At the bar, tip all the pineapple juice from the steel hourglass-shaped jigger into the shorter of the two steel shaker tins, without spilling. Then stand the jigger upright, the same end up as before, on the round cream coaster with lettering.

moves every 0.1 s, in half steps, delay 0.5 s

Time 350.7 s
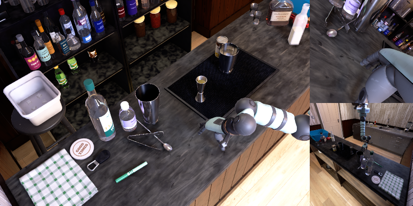C550 R536763413500600500433500574096t515488623i526605624m505606625r484606622l460602603e619739408

hold
R499496504500500502500t500502501i500499500m500499500r500498500l500499501
R500490512497502504500t500507502i500496501m500498500r500497500l501498501
R499482526493506507500t500503501i500497501m500497500
R501474543490508512500m500499500r500500499l500501499
R508468560485510518500t500501500i500498500m500497500r500498500l500499500
R516466572482512521500t500503501i500498500m500499500r500496500l501497502
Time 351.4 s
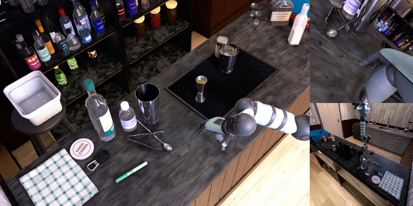C550 R536762414499600500433500574096t515489623i526605625m505606625r484606622l460602603e619739408

R525470576480514523500t500512502i500495501m500497500
R530474572479514525500t500501500i500498500m500497500l500499501
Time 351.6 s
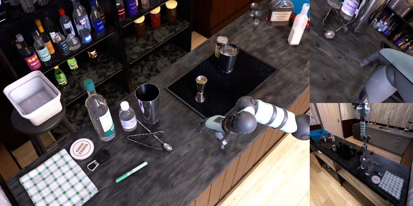C550 R536760416497600497434500575096t515492624i526602625m505604625r484603622l461600604e620739409

R535482565479514527500t500499500m500499500r500498500l500499501
R534486559481514527500t500506501i500496501m500497501r500496500l501497501
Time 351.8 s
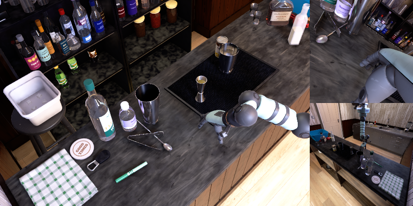C550 R536758420492599494436500577096t515492624i526602626m505604625r484603621l461600604e621740411

R535490553481514527500t500498499i500500499m500498500r500498500l500499500
R532492548483514529500t500499499i500498500m500496500r500498500l500500501
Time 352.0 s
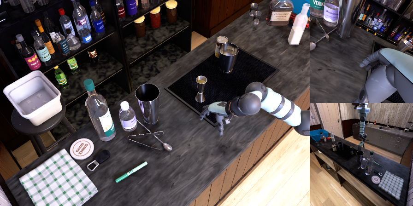C550 R539753431481597485441501581089t515497625i525599626m505602625r484600622l461598605e629743416

R528494537485514526500t500498498i500498499m500496499r500497500l500498501
R519494530488512520500t500502499m500496500l500499500
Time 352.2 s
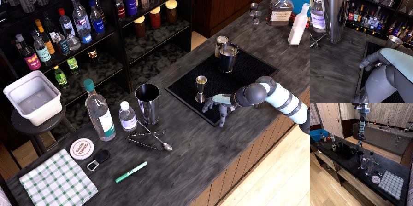C550 R541751436473594480444502583086t515498625i525597626m505600625r485599621l461598605e632744417

R516496525491512519500t500505501i500497500m500498500l500498501
R517498527492512521500t500501500i500499500r500499500l500499500
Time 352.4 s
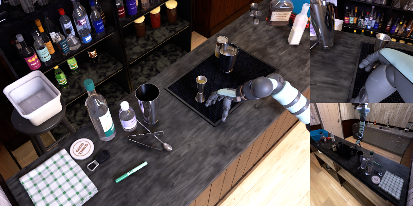C550 R544750442462589475449502586083t515500626i525596626m505599626r485597621l462595606e640747417

R518498534492514525500t500502500i500499500r500498500
R515496539489518527500t500509500i500495500m500497500r500497500l500498501
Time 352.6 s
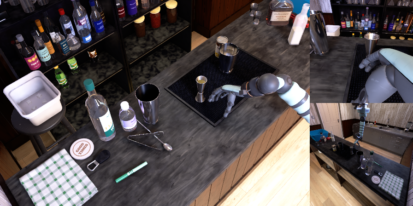C550 R547749447452583472453503588084t515497625i525596626m505597625r485596621l461597606e647749415

R513498541491520529500t500500499i500498500
R513498541493522529500t500501500i500498500m500495500r500497500l501497501
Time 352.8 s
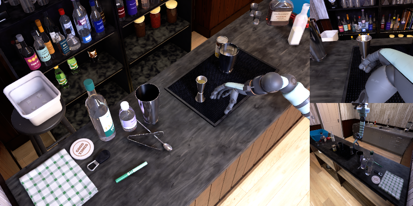C550 R549748451443576470458503590079t515500625i525593625m505594625r485594621l462592608e654750412

R511500543493522529500t500502500i500498500m500499500
R505500541495520530500t500501500i500499500m500499500l500498501
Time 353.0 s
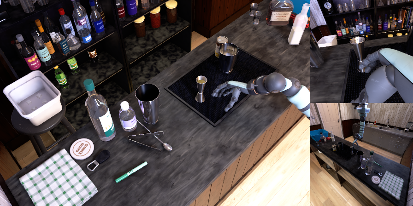C550 R551748454434570471462502592078t515501625i525592625m505594625r485593621l463591608e658751409

R502498537497520528500t500502500i500498500m500497500r500497500l500499500
R499500530498518522500t500508500i500495500
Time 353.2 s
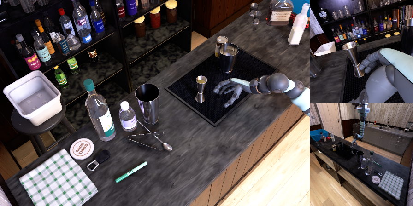C550 R552747459425561474468502595070t515506625i524589625m505592625r485591621l463591608e662751406

R498498522499512516500t500499500i500499500m500499500r500499500
R500498512500506510500t500499500m500499500
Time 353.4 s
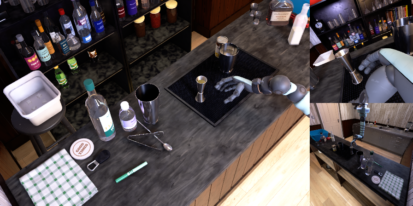C550 R553747462419554477474502597071t515504624i524589625m505590625r485590621l463589609e664751405

R499500504
R498502500500502500500
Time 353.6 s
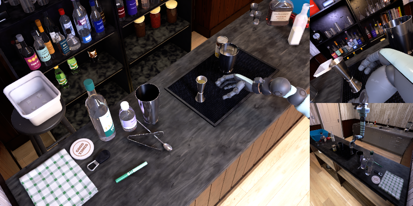C550 R553746467412544483481501598069t515506625i524588625m505590625r485589621l463588609e667752403

hold
hold
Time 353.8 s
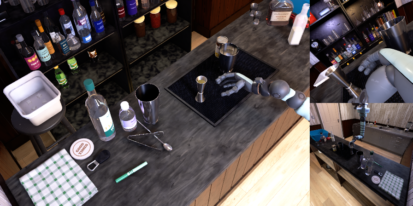C550 R552746471407536489488500599062t515510625i524585625m505588625r486587621l463587609e668751401

R493502503t500501500i500498500m500498500r500498500l500498500
R483506505t500505500i500497500r500496500l501496500
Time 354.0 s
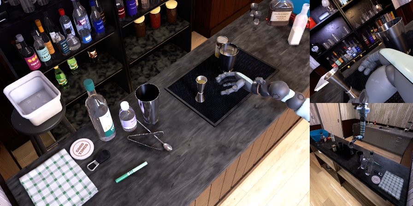C550 R553746472407534489489500599065t515507625i524587625m505587625r486587621l463587609e668751401

R464512508t500500499i500499500m500499500r500498500l500498500
R452516510t500502500i500497500m500496500r500497500l501497500
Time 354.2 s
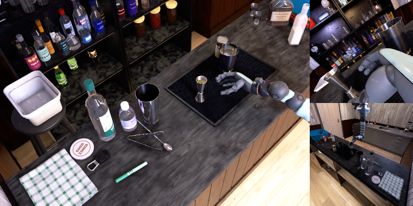C550 R552746472407534490489500599065t515507625i524587625m505587625r486588621l463587609e668751401

R446516509t500503500i500498500m500499500r500496500l501497500
R446514507t500512500i500494500m500497500r501494500l501495500
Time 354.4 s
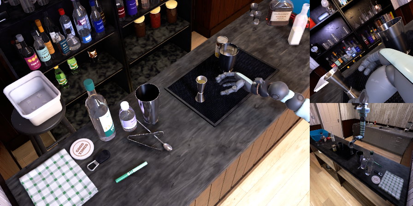C550 R552746472407534490490500599065t515507625i524587625m505587625r486587621l463587609e668751401

R451510503t500501500i500499500r500499500l500498500
R459506501t500501500i500497500m500495500r500498500l501497500
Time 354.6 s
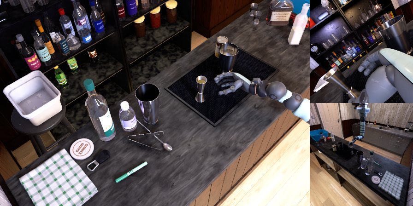C550 R548747473407534490489500599061t515510624i524585625m505585625r486585621l464584609e665752404

R470502499t500501500i500496500m500495500r500496500l501497500
R478500498t500501500i500499500m500498500
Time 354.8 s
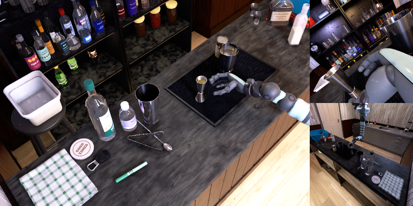C550 R544749474407534490489500599059t515510624i524584625m505583625r486584621l464583609e663751405

Rt500510499i500495500m500498500r500498500
R498500500t500501500i500498500
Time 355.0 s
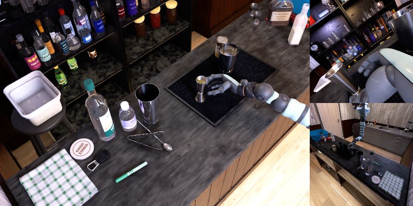C550 R538750474407534490489500599051t515516624i524581625m505583625r486580621l465580609e659751408

Rt500504500i500497500m500498500
Rt500497500i500501500
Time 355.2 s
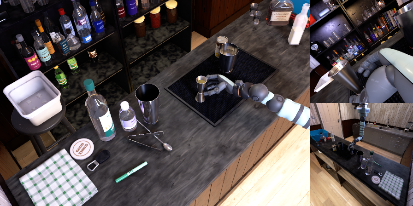C550 R533751474407534490489500599049t515515624i523579626m505579625r486579621l465578609e654750410

hold
hold
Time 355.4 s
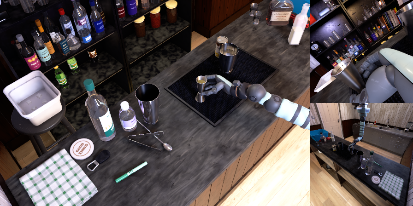C550 R531751474407534490489500599048t515516624i523578626m505578625r487577621l466577609e654750410

Rt500501500i500498500m500499500r500499500l500498500
Rt500505500i499495500m500495500r500496500l501495500
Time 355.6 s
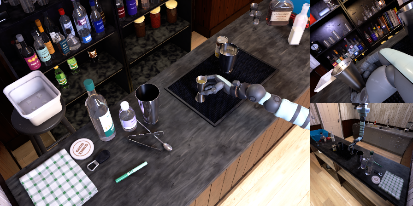C550 R531751474407534490489500599042t515519624i523576626m505577625r487577621l466577609e653750410

Ri499495500m500495500r500495500l501495500
Rt500504500i499494500m500495500r500495500l501495500
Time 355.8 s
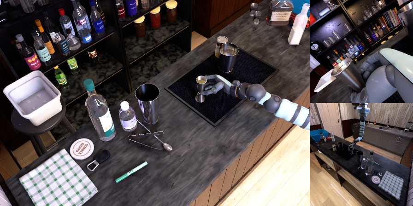C550 R531751474407534490489500599042t515519624i523576626m505576625r487577621l466577609e653750410

Rt500503500i499494500m500495500r500495500l501495500
Rt500503500i499494500m500495500r500495500l501495500
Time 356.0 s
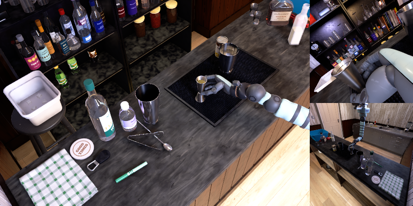C550 R532751474407534490489500599044t515518624i523576626m505576625r487576621l466576609e653750410

Rt500504500i499494500m500495500r500495500l501495500
Rt500504500i499494500m500495500r500495500l501495500
